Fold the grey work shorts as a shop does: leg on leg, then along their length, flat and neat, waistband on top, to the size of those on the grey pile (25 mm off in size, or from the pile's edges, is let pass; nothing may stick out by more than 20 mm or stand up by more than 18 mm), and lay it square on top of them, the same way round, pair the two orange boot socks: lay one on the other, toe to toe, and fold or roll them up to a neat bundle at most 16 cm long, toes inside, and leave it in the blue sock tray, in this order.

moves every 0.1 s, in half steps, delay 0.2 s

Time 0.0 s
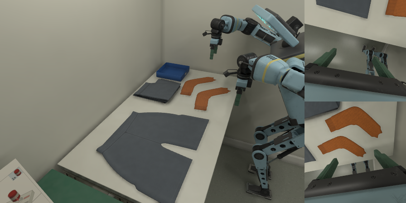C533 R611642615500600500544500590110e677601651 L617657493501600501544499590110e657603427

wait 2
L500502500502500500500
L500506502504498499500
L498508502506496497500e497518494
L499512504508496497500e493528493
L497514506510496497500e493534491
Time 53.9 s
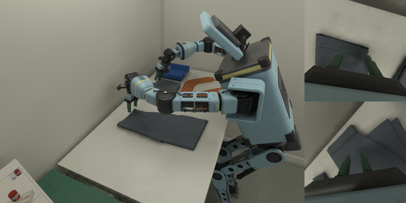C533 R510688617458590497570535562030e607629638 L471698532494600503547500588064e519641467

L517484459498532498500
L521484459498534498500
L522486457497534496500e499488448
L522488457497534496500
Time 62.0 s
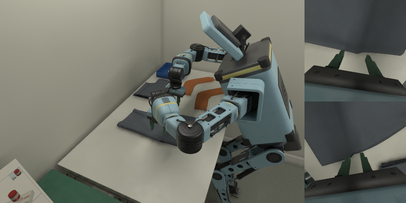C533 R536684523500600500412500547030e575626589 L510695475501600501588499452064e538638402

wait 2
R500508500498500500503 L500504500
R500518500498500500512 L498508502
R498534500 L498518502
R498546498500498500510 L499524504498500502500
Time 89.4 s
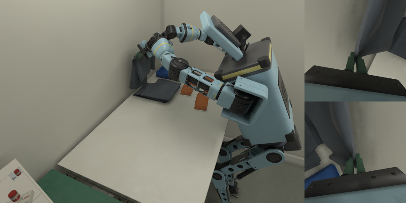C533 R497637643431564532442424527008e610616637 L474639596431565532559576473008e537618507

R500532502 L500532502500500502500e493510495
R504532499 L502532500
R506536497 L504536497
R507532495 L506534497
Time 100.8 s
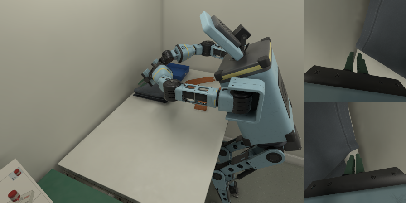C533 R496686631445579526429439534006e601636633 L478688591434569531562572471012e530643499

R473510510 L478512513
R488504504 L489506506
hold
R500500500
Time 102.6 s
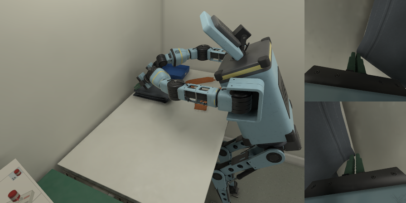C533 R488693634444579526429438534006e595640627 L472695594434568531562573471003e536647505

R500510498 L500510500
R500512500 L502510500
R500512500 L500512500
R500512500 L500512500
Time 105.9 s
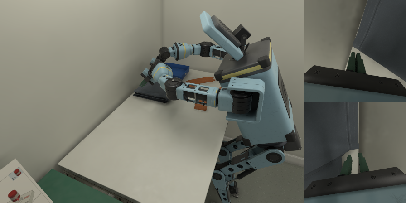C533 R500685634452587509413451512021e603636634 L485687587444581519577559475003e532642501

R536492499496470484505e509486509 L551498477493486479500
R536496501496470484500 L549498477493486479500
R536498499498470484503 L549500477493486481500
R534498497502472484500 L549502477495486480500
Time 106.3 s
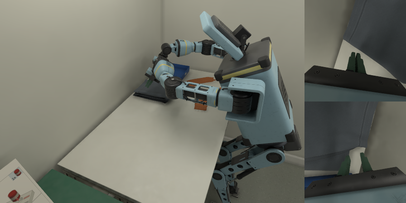C533 R508683634463593498408463493031e606634637 L496686582456589510587545481003e531640500

R534500497506472483504 L549504475497486478500
R534500499508472483500 L549504475499488478500
R534500499508470483504 L549506477499488478500
R534500497508470483500 L549508477499486478500
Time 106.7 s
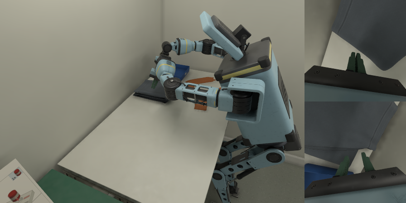C533 R515683633475597494408474472038e606633637 L507686577469595504594531489003e530642498

R532502498506472483504 L549510477499486478500
R530502498506472485500 L547512477499488480500e494514485
R530504498508470485503 L549514477499488480500e494514485
R530504498508472485500 L547514477497488480500e494510483
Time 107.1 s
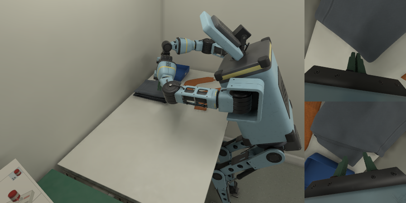C533 R522683633488599495414487451046e606632637 L517688572484599502599516499003e529646495

R528504498506476485500 L543514478497488480500e492504483
R520502499505482489500 L532510484500492486500e492500485
R512502500503486492500 L521506491501494490500e497506490
L510504497
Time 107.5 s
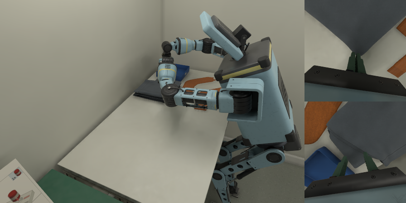C533 R528684632498600499424498436049e606631637 L526690568497600500600503507003e527647491

R502502500
L502500500
hold
hold
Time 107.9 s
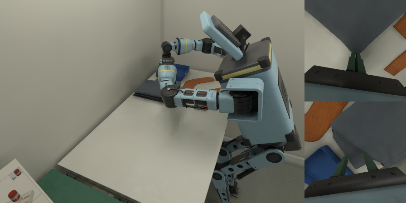C533 R529684632501600500425500433049e605631636 L528691567500600500600500508003e527648491

hold
L498504500
L500508500
L500510500
L500510500
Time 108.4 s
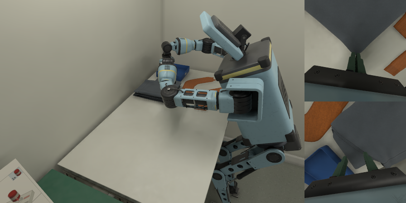C533 R529684632501600500425500433049e605631636 L528691567500600500600500508003e527649491

L500512500
L500512500
L500512500
L500510500
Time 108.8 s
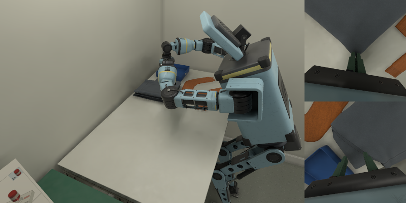C533 R529684632501600500425500433049e605631636 L528694567500600500600500508003e527650491

L500512500
L500512500
L500512500
L500510500
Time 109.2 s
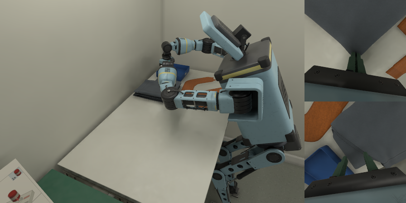C533 R529684632501600500425500433049e605631636 L528696567500600500600500508003e528651490

L500512498
L500512498
L500512500
L500512500
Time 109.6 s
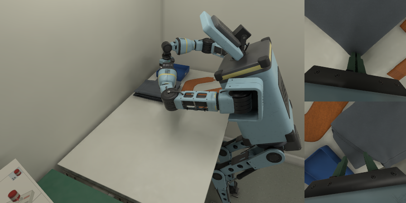C533 R529684632501600500425500433049e605631636 L528699567500600500600500508003e528653490

L500512500
L500514500
L500516500
L498500500
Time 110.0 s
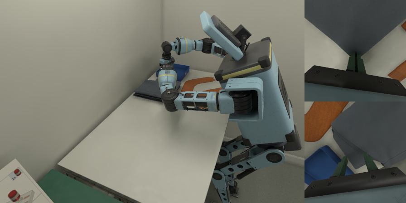C533 R529684632500600500425500433049e605631636 L528700567500600500600500508004e528653490

hold
hold
hold
L500502498500500500500
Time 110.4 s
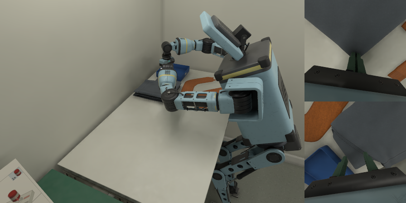C533 R529684632501600500425500433049e605631636 L528700567500600500600500508004e528653490

hold
hold
L500490500
L500478498500500500505
L500468498500494500500
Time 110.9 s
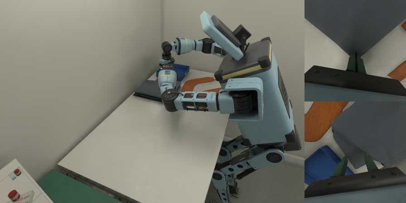C533 R529684632501600500425500433049e605631636 L528700567500600500600500508004e528653490

L500464498500486500506
L498466500500478500500
L496474499500472500506e496478501
L496480499500468500500e496478497
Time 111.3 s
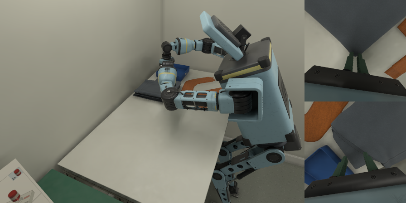C533 R529684632501600500425500433049e605631636 L528693567500600500599500515013e527650490

L494482497500466500506e494476497
L494484497500466500500
L492484497500468500506
L490486497502468500500
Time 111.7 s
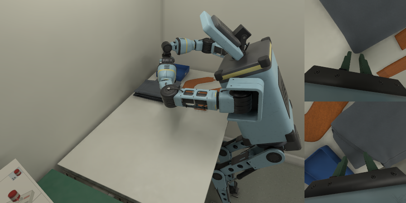C533 R529684632501600500425500433049e605631636 L527689566500600500593500538025e526646490

L489490495502466500506e495488495
L489492495500468500500e495482495
L487492496500468500506e498490498
L485494496500468500500
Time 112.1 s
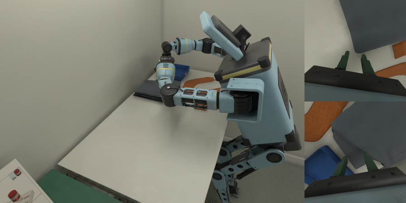C533 R529684632500600500425500433049e605631636 L524686565500600500580500560037e525643489

L483496496500468500505
L481496496500468500500
L483496496500470500500
L488498498500476500500
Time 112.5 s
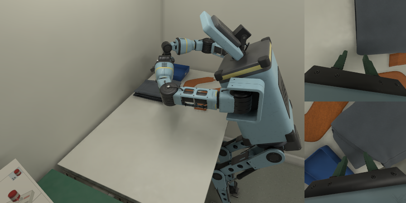C533 R529684632501600500425500433049e605631636 L521685565501600500564500577048e525643489

L492500499500484502500
L496500499
L498500498500498500503
L500500500
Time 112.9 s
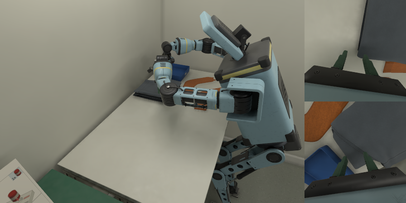C533 R529684632501600500425500433049e605631636 L519685564500600500551500586048e525643488

hold
hold
hold
B498500497
B493499486
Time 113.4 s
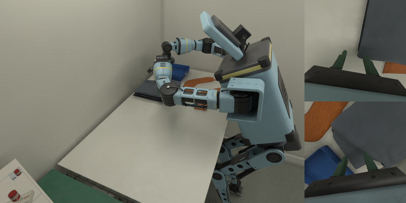C533 R529684632501600500425500433049e605631636 L519685564500600500550500586051e525643488

B486499471
B478499456
B472498443
B468498434
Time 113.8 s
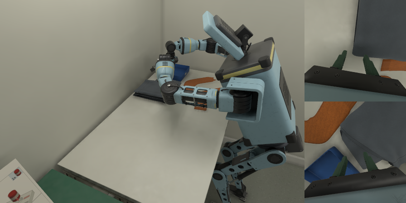C533 R544685639501600500420500439049e621631637 L528685572501600500557500582051e529643496

B466498431
B465499431
B468499434
B472499442
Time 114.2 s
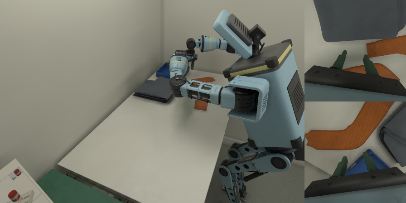C533 R587684651500600500410500457049e661631633 L558685588500600499573500569051e543643513

B478499454
B484499468
B493499485
hold
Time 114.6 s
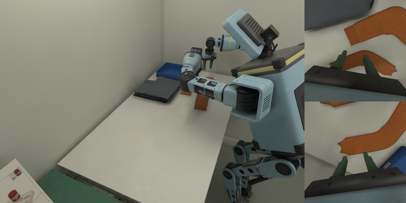C533 R618684653500600500404500470049e689631625 L580685595500600499582500558051e555643524

hold
hold
hold
hold
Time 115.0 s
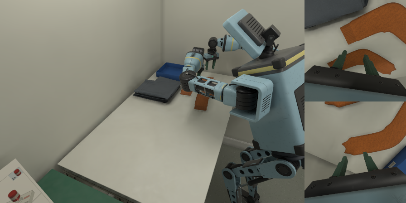C533 R618684654500600499404500471049e690631625 L580685596500600499582500557051e555643524

hold
hold
L496500501500496500500
L494500503500492500500
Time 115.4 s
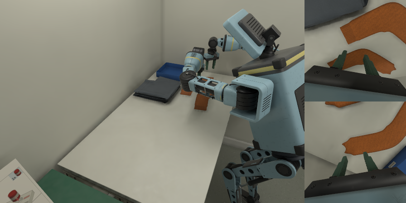C533 R618684653500600500404500471049e690631625 L581685596500600500582500557051e555643524

R500502500 L489502506500484500500
R500504500 L483504508500478500500
R500508500 L481506507500474500500
R500510500 L481508507502472500500
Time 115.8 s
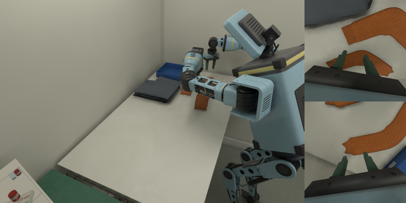C533 R619685653500600500404500471049e690631625 L578685597500600499575500566051e555643524

R502514500 L481512509502472500500
R502516500 L481514509500472500500
R502518500 L483518508500472502500
R500520500 L483520508502474502500
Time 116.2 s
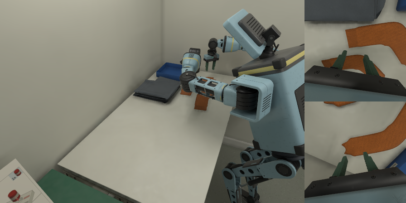C533 R619687653500600500404500471049e690632625 L574688598501600499560500580051e556645524

R502524500 L483524506502474500500
R502530500 L483528506500474500500
R502544502 L483544508500476500500
R502556502 L487558508500478500500
